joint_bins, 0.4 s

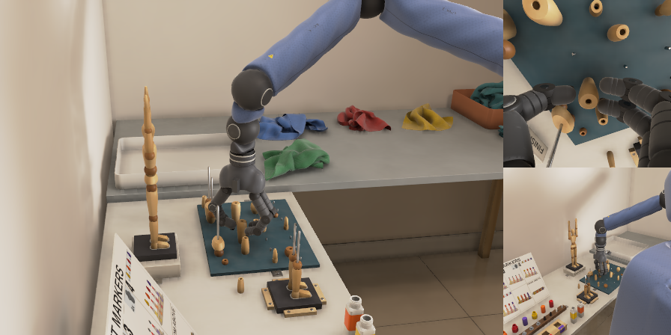R joints 110 26 -124 98 -62 14 -16, 801 -135 36, 1 0 -100, -100 6 -1, 28, tips 0 -26 159, 15 24 160, -15 25 160. Torso joints 564. Camera 471 1027 709, 23 -89 -39, -97 -26 2

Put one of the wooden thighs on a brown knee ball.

128 128 128 128 128 128 128 24 128 132 128 128 122 128 128 122 128 128
